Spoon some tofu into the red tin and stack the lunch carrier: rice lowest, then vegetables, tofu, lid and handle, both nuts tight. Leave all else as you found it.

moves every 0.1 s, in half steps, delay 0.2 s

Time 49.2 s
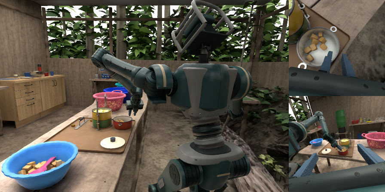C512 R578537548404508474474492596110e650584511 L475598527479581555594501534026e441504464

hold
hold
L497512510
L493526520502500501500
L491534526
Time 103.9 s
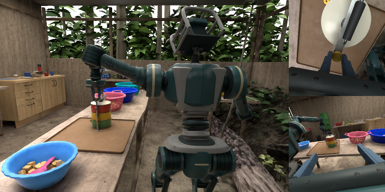C512 R601536558400508500499492600110e662584505 L418567507499600499600501491026e439502436

L502498507503616500500
L500498506501616498500
L502498504501614498500
L503498505501616498500
L503496505501616498500e494520498
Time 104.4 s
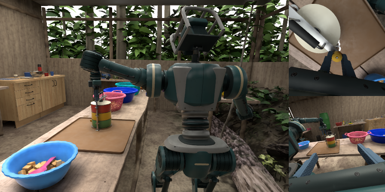C512 R601536558400508500499492600110e662584504 L418568507499600500537500407026e437508435

L502496504501614498500
L502496504503608500500
L502496504503568500500
hold
hold
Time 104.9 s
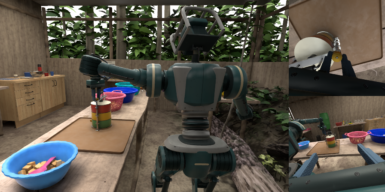C512 R601536558400508500500492600110e662584504 L418568507499600500435500424026e436512434

L502496504500500500500
hold
hold
L502498501503452500510
L500498500503406500507e504492498
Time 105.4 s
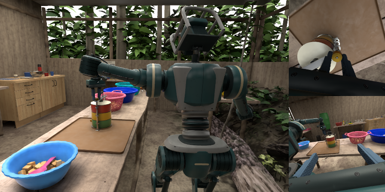C512 R601536558400508500499492600110e662584504 L418568507499600500428500431026e436512435

L500496500500392500500
L498500499498390499500
L500502500500392500500
L500500500500390500500e504486501
L501500498501392498500
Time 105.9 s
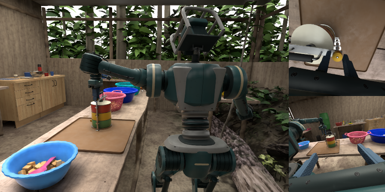C512 R602537558400508500500492600110e662584504 L418567507499600500495500400033e437509434

L500500500501392498500
L500500500500390500500e504486501
L500500500500392500500
L501500498498392499500
L500500500498392499500
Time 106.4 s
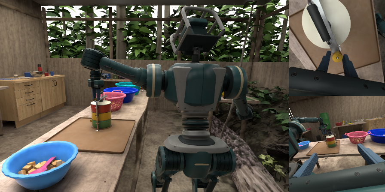C512 R602536558400508500500492600110e662584505 L418567507499600501584501446033e438505435

L500500500500392500500
L500500500500392500500e507480504
L500500500500392500500
L500500500500390500500
L501500498498390499500
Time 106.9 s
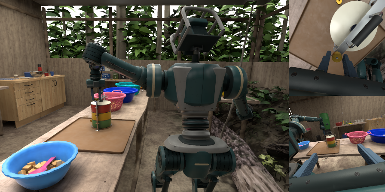C512 R602537558400508500500492600110e662584505 L418567507500600501590500544033e440499436

L500500500498392499500e509476511
L500500500500390500500
L500500500500392500500
L500500500498392499500
L500502500498392499500e513472516
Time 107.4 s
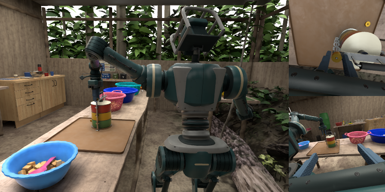C512 R601537558400508500500492600110e662584505 L418567507500600501507499600033e443492439

L500500500500392500500
L501500498500392500500
L501500498498390499500
L500500500498406499467e516472524
L499500502500486500500
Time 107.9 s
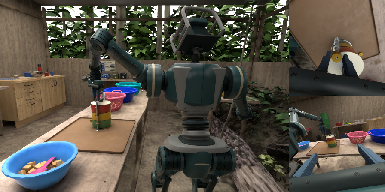C512 R601536558400508500500492600110e662584505 L418567507499600501418499557033e447483444

L500500500500572500500
L500500500500610500500
L500500500502616501500
L500500500503614500500
L500500500500616500500
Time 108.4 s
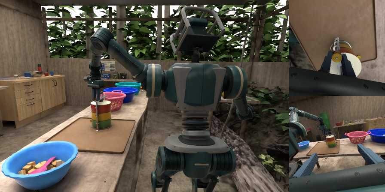C512 R601537558400508500499492600110e662584505 L418567507500600500424499565026e447483444

L500498500500618500500e481540479
L500498500502618501500
L500498500503614500500
L500498500503614500500
L500498500502614501500
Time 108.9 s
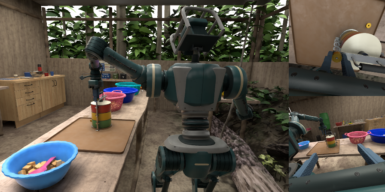C512 R601536559400508500499492600110e662584505 L418567507499600500524500597026e442494438

L499498502502614501500
L499498502500616500500
L499498502500616500500e491528492
L499498502503616500500
L499498502503616500500
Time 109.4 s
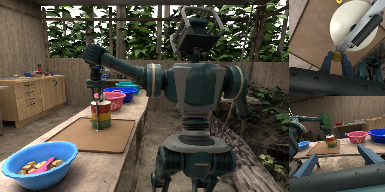C512 R601536558400508500499492600110e662584505 L418568507499600500597501524026e439500436

L499498502502616501500
L499498502500616500500
L499498502500614500500
L499498502502616501500e494522495
L499496502502614501500
